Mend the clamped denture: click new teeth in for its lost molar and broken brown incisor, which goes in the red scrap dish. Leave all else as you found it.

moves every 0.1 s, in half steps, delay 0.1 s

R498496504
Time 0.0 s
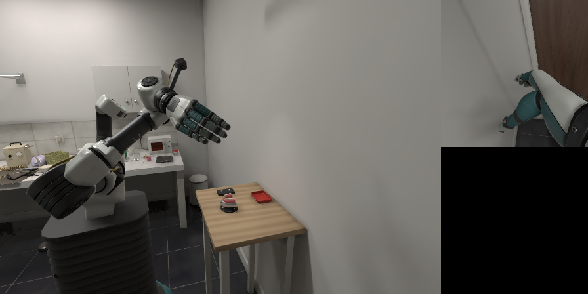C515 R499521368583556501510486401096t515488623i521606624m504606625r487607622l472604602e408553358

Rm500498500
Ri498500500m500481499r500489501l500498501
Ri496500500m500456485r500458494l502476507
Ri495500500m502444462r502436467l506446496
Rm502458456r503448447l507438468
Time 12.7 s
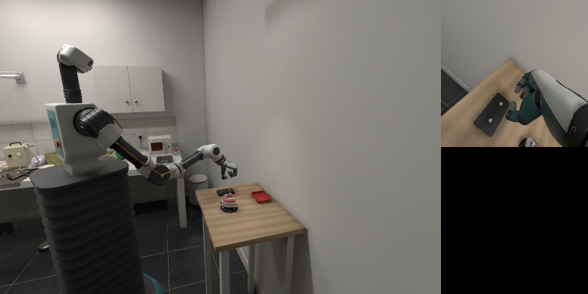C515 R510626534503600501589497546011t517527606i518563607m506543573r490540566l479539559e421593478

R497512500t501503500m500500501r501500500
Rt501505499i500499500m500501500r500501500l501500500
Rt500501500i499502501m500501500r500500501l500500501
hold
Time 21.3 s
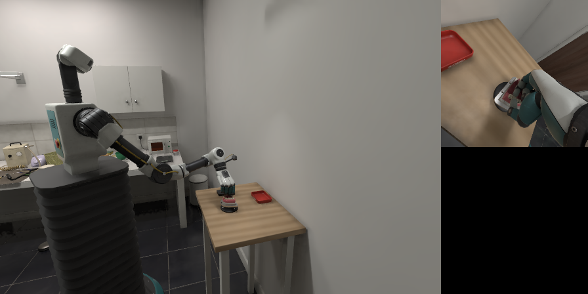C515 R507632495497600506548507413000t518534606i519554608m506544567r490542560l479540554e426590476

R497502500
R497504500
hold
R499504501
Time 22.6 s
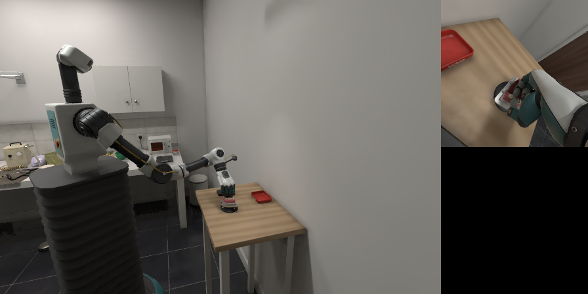C515 R507632496496600507548508413002t517533606i519555607m506544567r490542560l479540554e426590476

R496482501t501500500i499505500m500500502r500500502l500500502
R496472498501498499500t500501500m500500505l500500503
R496472498503486497500i500503500m500500505
R496478498503472497500t500501500m500500505r499500502
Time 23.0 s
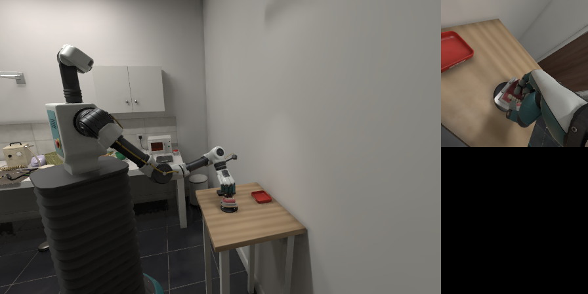C515 R507629496497600507549508413007t518530606i518562607m506544570r490542562l479540556e426591475

R496484496503458495500m500500502l500500502
R496482493503446492500m500500502r500500502
R493482493503438489500r500500502
R492482491501436489500
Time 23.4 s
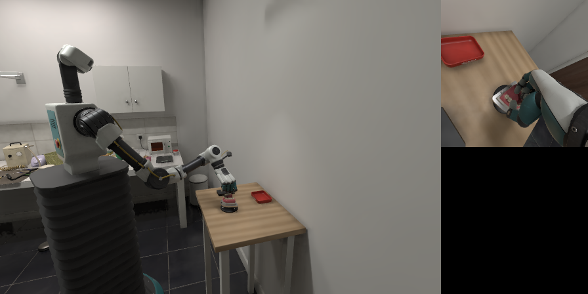C515 R507626495498600508574507434007t518531606i518563607m506544573r490541564l478540558e422596463

R489486488498436489500r500499501l500499501
R491486487498436489500r500499501
R488488487496436487500l501499501
R490490485496436487500
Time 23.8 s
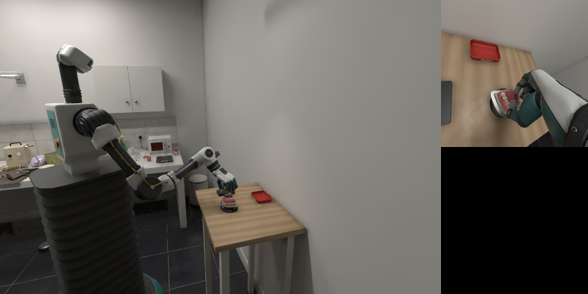C515 R506624493502600507595500468007t518531606i518563607m506544574r490541565l478539559e419598450

R490494485495436488500
R490494485495438488500
R490498485495440488500
R491498487496446490500
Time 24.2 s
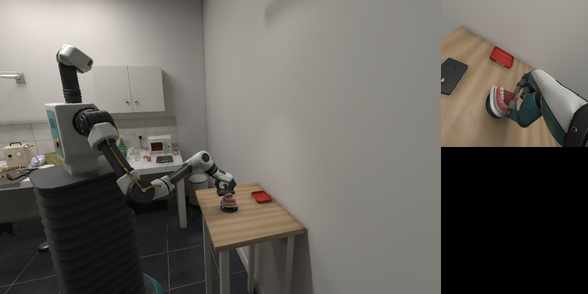C515 R504623489508600505599491513007t518531606i518563607m506544574r490540566l479539560e419593429

R494500490498458491500
R495502494500472494500
R497502497500486497500
hold
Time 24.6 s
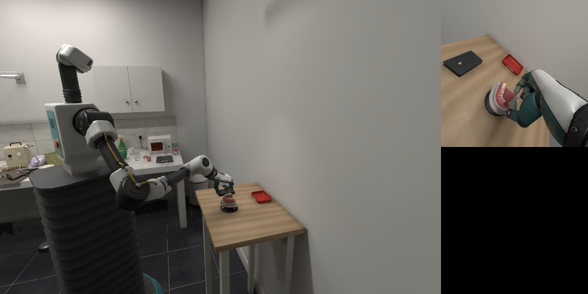C515 R503624487512599506589486543007t518531606i518563607m506544574r490540566l479539560e420583414

hold
hold
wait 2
R501498501
hold
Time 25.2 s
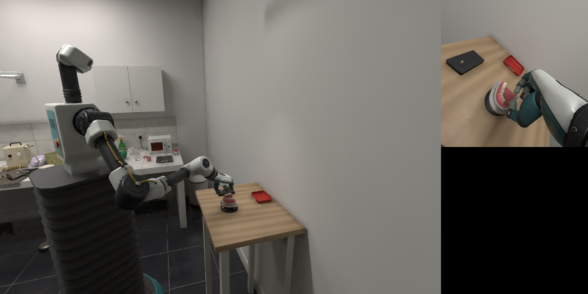C515 R503624487513599507588486545007t518531606i518563607m506544574r490540566l479539560e421582413

hold
hold
R496498501
R493498501 B501499501
R492498500 B502497502
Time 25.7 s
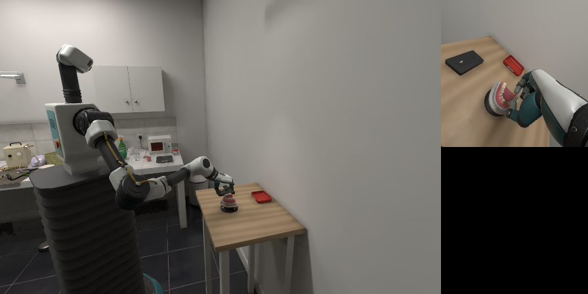C515 R503624487513599507588486545007t518531606i518563607m506544574r490540566l479539560e421583413

R490496501 B502495502
R487498498 B503493503
R482498498500502500500 B504492504
R479498497 B505490504
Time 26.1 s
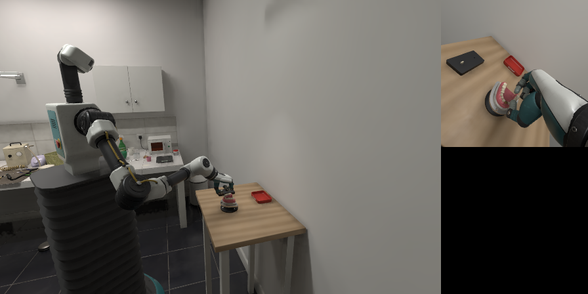C515 R503624487513599507588486545007t518531606i518563607m506544574r490540566l479539560e423581412

R475498499500502500500 B505489505
R472498498500502500500 B506488505
R470498497 B506488506
R469496495499502501500 B507487506
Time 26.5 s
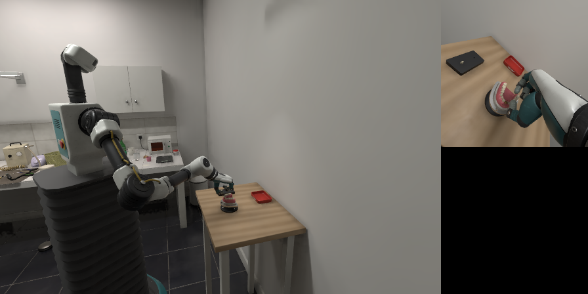C515 R503624487513599507588485545007t518531606i518563607m506544574r490540566l479539560e427580408

R466498495499504501500 B507486507
R465498497 B508485507
R466498495500502500500 B508484507
R468498497500502500500 B507485507
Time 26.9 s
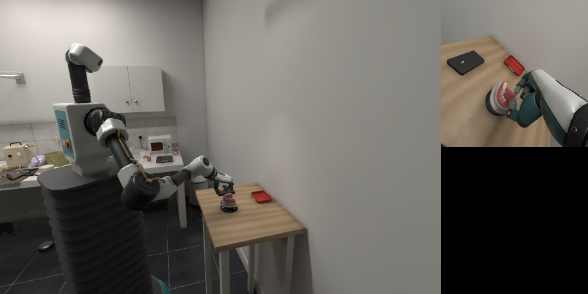C515 R503624487512599506588486545007t518531606i518563607m506544574r490540566l479539560e433577404

R465498497500504500500 B507485507
R465498497 B507485507
R465498497500502500500 B507485507
R470498497 B507486506
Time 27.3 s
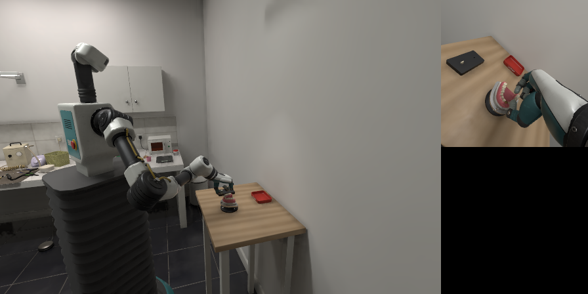C515 R503624487513599507588485545007t518531606i518563607m506544574r490540566l479539560e442574399

R473498497500502500500 B507488506
R473498497 B506488506
R473498500499502501500 B505489505
R477498499499502501500 B505490504
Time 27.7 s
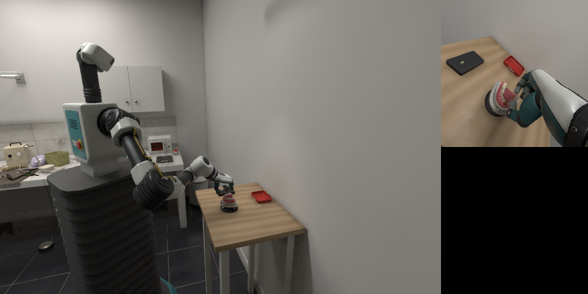C515 R503624487513599507588486545007t518531606i518563607m506544574r490540566l479539560e447572397

R483498499 B504493503
R486498502500502500500 B503494503
R486498502 B502495503
B502497502
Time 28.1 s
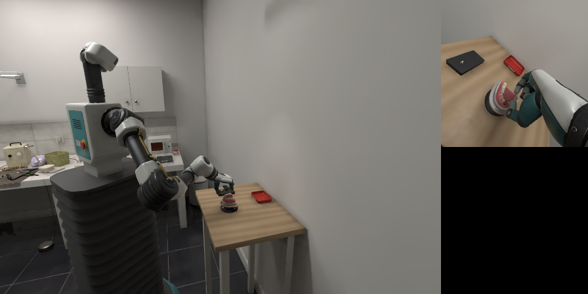C515 R503624487512599507588486545007t518531606i518563607m506544574r490540566l479539560e449574397

R496498501
hold
R497498505
hold
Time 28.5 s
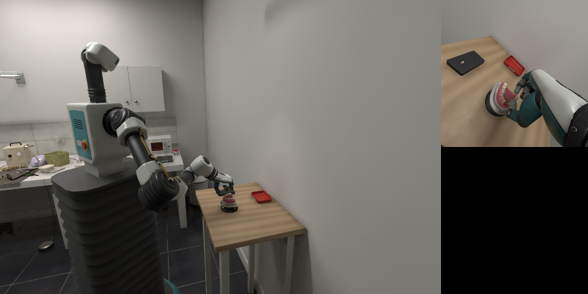C515 R503624487512599507588486545007t518531606i518563607m506544574r490540566l479539560e450573397

hold
hold
R500512503t500501500i500499500
R501524501t500503499i500497499m500500498r500500498l500501498
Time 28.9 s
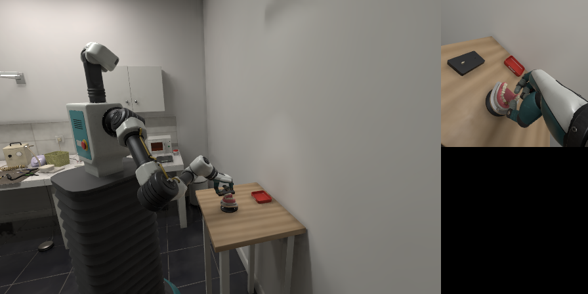C515 R503624487512599507588486545007t518531606i518563607m506544574r490540566l479539560e449574397

R500532503t500501500i500499500m500500501r500499500l500501500
R500532503m500500501r500500501l500500501
R498526504
R500518503
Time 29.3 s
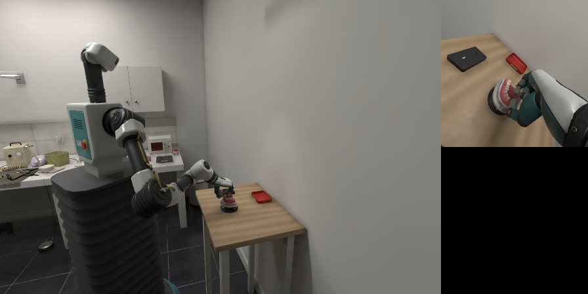C515 R503630487512599507588486545005t518533606i518562607m506543574r490540565l479540559e442583400

hold
hold
Rl500500499
hold
hold
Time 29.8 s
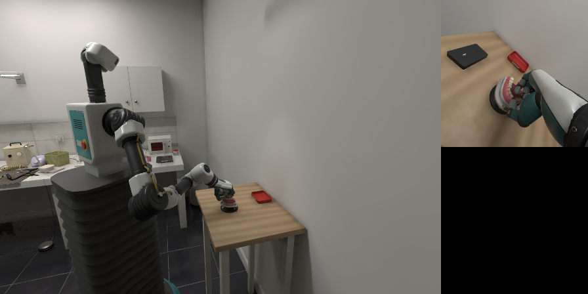C515 R503633487512599507588486545005t518532606i518562607m506543574r490540566l478539559e439585401

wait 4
Rt500505500i500496500
hold
Ri500495500
Rt500497500i501495500
Ri501495500
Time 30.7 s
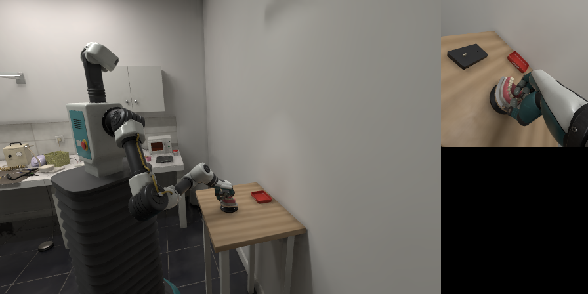C515 R503633487512599507588486545000t518536606i518558608m506543574r490540566l478539559e439585401

Ri501495500
Rt500499500i499500500
Rt500503499i500499499m500500499r500500499
Rt500504498i500498498m500500497r500500497l501500497
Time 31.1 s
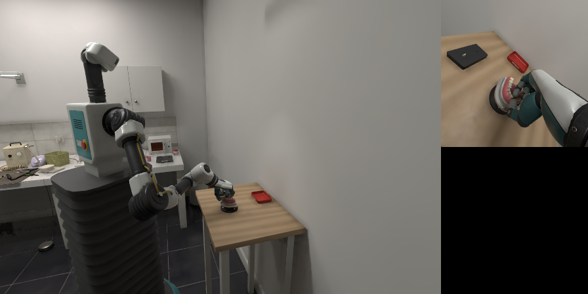C515 R503633487512599507588486545001t518533606i519554608m506543574r490540566l478539559e439585401

Rt500504498i500497498
Rt500503499i500497499m500500497r500500497
Rt500503499i500497499m500500497r500500497l500500498
Rt501504499i501496499m500500497l500500498
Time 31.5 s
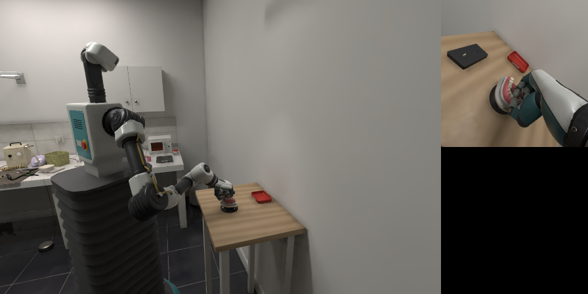C515 R503633487512599507588486545000t518536605i519553607m507544571r490540563l479539557e439585401

Rt501505498i501495498m500500497r500500497l501501498
Rm500500497r500500497l501501498
Rt500505498m500500497l501501498
Rm500500497r500501497l500500498
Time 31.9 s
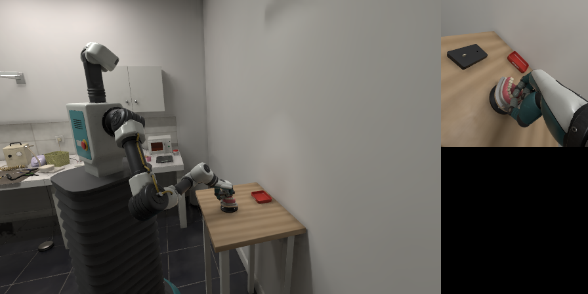C515 R503633487512599507588486545000t518536605i519552607m507544567r490540560l479540554e439585401

Rm500500497l500501498
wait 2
Rm500501499r499501499l500501499
R500498503
hold
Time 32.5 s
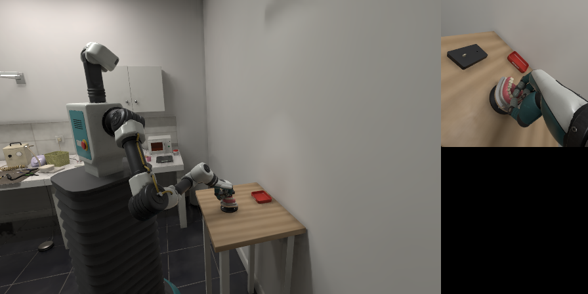C515 R503632487512599507588486545000t518536606i519552607m507545563r490542557l478542551e439585401

R500496503r500502499
R500494503
R498492504
R498492504
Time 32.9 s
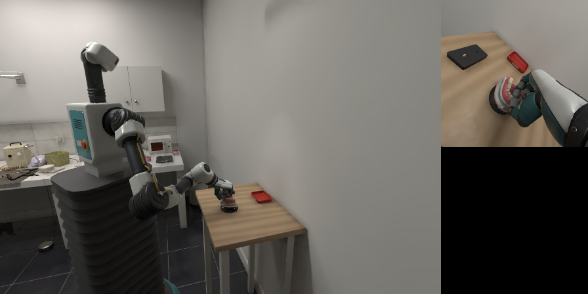C515 R503632487512599507588486545000t518536606i519552608m507545563r490543556l478542551e440585401

R500492503
R499494501
hold
R498496504
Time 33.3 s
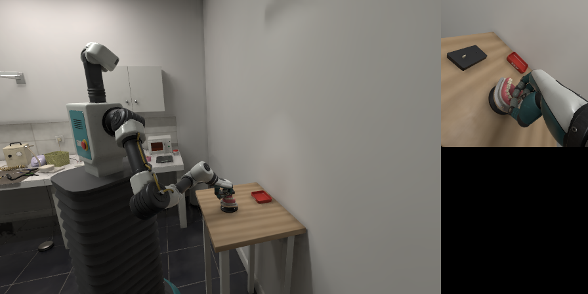C515 R503631487512599507588486545000t517536606i519552608m507545563r490543556l478542551e441584400

hold
hold
R500490503
R504482504497500500500
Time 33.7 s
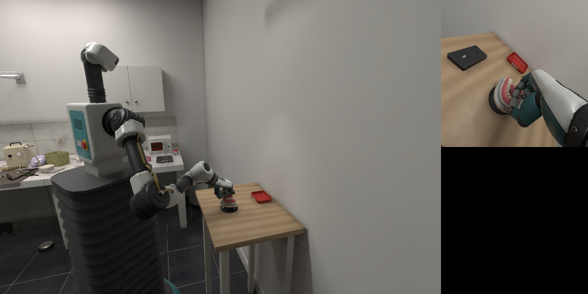C515 R503631487512599507588486545000t517536606i519552608m507545563r490543556l478542551e441584400

R518478514493496501500
R534480523491492502500
R553484533487486504500
R568488541487480504500
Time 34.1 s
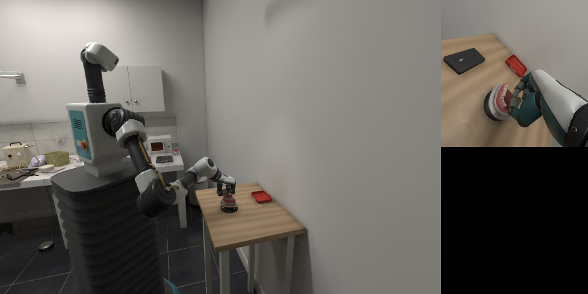C515 R508627490511599503587489549000t517536606i519552608m507545563r490543556l478542551e445583403

R581492549488476505500
R588494550494472505500
R589498552501470504500
R592500549506468500500
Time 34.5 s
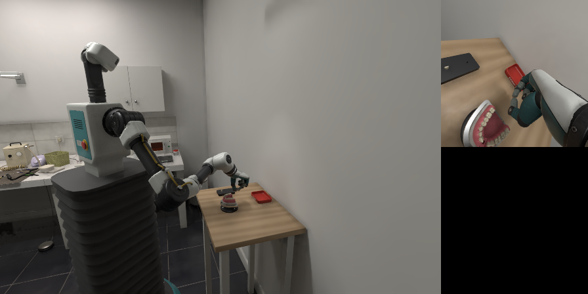C515 R525626499507600498577496564000t517536606i519552608m507545563r490543556l478542551e454588418

R591506548511470498500
R589510546514472495500
R583516542517476492500
R573518540518480490500
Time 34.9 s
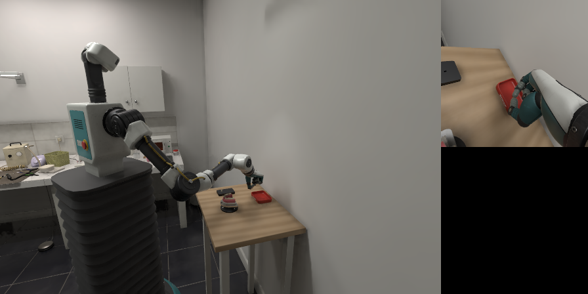C515 R544628509507600507561490578000t517536606i519552608m507545563r490543556l478542551e462588435

R558524529516486488500
R543526521513490491500
R525526510510494494500
R511520506506496495500
